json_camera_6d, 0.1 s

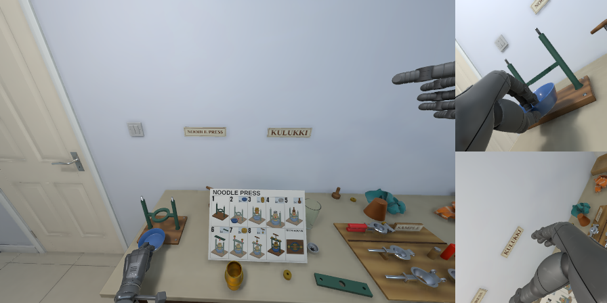R 305 -107 242, -43 -16 89, 90 -3 44, 96, tips 15 -12 123, 21 106 124, 4 106 125, -13 107 122, -28 104 102. L -317 414 621, -14 30 94, 12 95 -28, 0, tips 16 -40 124, 24 -56 126, 7 -55 125, -10 -43 56, -22 -42 51. Base. Camera 694, 0 -92 -40
{"right": {"position": [0.305, -0.107, 0.242], "rotation": [0.045, -0.987, -0.153, 0.900, -0.026, 0.436], "gripper": 0.096, "thumb": [0.015, -0.012, 0.123], "index": [0.021, 0.106, 0.124], "middle": [0.004, 0.106, 0.125], "ring": [-0.013, 0.107, 0.122], "little": [-0.028, 0.104, 0.102]}, "left": {"position": [-0.317, 0.414, 0.621], "rotation": [0.983, -0.077, 0.169, 0.123, 0.951, -0.283], "gripper": 0.000, "thumb": [0.016, -0.040, 0.124], "index": [0.024, -0.056, 0.126], "middle": [0.007, -0.055, 0.125], "ring": [-0.010, -0.043, 0.056], "little": [-0.022, -0.042, 0.051]}, "base": [0.000, 0.000, 0.000]}

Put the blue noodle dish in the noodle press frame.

{"right": {"position": [0.305, -0.107, 0.242], "rotation": [0.046, -0.987, -0.153, 0.900, -0.026, 0.436], "gripper": 0.096, "thumb": [0.015, -0.012, 0.123], "index": [0.021, 0.106, 0.124], "middle": [0.004, 0.106, 0.125], "ring": [-0.013, 0.107, 0.122], "little": [-0.028, 0.104, 0.102]}, "left": {"position": [-0.319, 0.410, 0.651], "rotation": [0.988, -0.063, 0.144, 0.101, 0.955, -0.277], "gripper": 0.000, "thumb": [0.017, -0.049, 0.121], "index": [0.023, -0.051, 0.124], "middle": [0.006, -0.048, 0.122], "ring": [-0.010, -0.043, 0.056], "little": [-0.021, -0.042, 0.051]}, "base": [0.000, 0.000, 0.000]}
